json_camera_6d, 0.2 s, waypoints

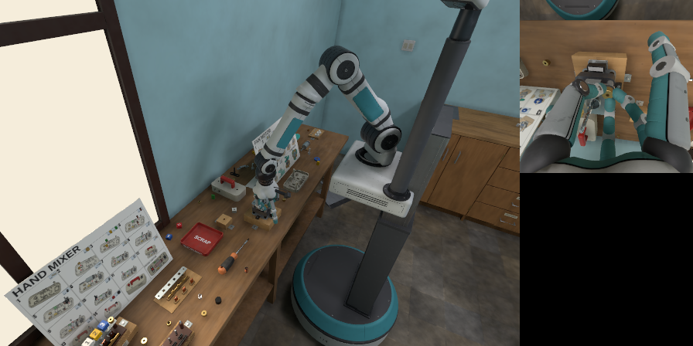R 26 139 1210, 1 71 70, -99 9 -7, 12, tips 0 -13 146, 90 -29 145, 15 7 146, -2 13 145, -95 -31 143. Base. Camera 958, 2 -80 -60
{"arm": {"position": [0.026, 0.139, 1.210], "rotation": [0.108, 0.698, -0.708, -0.994, 0.086, -0.067], "gripper": 0.012, "thumb": [0.000, -0.013, 0.146], "index": [0.090, -0.029, 0.145], "middle": [0.015, 0.007, 0.146], "ring": [-0.002, 0.013, 0.145], "little": [-0.095, -0.031, 0.143]}, "base": [0.000, 0.000, 0.000]}

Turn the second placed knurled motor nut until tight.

{"arm": {"position": [0.025, 0.139, 1.209], "rotation": [0.053, 0.701, -0.711, -0.998, 0.054, -0.022], "gripper": 0.021, "thumb": [0.002, 0.020, 0.119], "index": [0.090, -0.029, 0.145], "middle": [-0.016, -0.010, 0.121], "ring": [0.005, -0.016, 0.124], "little": [-0.101, -0.033, 0.139]}, "base": [0.000, 0.000, 0.000]}
